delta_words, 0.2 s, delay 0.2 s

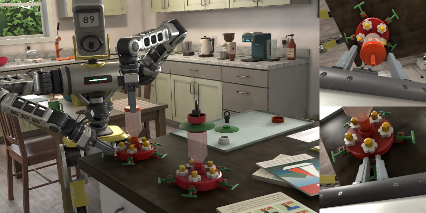R -196 454 1337, 81 57 12, 14 0 -99, 15. L -111 303 1352, 0 100 -1, 15 -1 -99, 69. Base. Camera 486, -1 22 98, 100 5 0

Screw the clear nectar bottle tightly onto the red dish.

R close 15 L right 0 tipaway 0 close 17
